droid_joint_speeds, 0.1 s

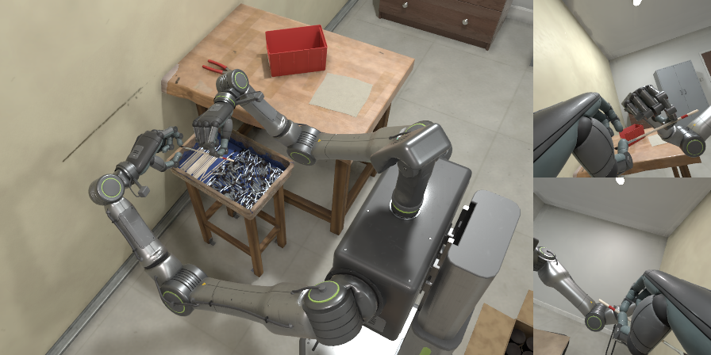R joints 55 11 92 103 -90 -21, 574 17 550, -36 67 -65, 2 71 71, 0, tips 21 48 128, 22 64 130, 8 53 75, -12 51 67, -26 50 61. L joints 59 19 77 102 -85 -25, 682 39 551, -25 -72 -65, -24 70 -68, 6, tips 21 -39 129, 21 -73 130, 7 -52 89, -12 -48 79, -26 -47 71. Torso joints 641. Camera -52 648 1601, 36 -49 -80, -85 -53 -6

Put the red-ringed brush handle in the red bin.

[0.00, 0.00, 0.00, 0.00, 0.00, 0.00, 1.00, 0.000, 0.000, 0.000, 0.000, 0.000, 0.000, 0.000, 0.000, 0.000, 0.000, 0.000, 0.000, 0.000, 0.000, 0.000, -0.05, -0.12, 0.03, -0.07, 0.00, -0.07, 0.95, 0.000, 0.000, 0.000, 0.000, 0.000, 0.000, 0.000, 0.000, 0.000, 0.000, 0.000, 0.000, 0.000, 0.000, 0.000, 0.000]
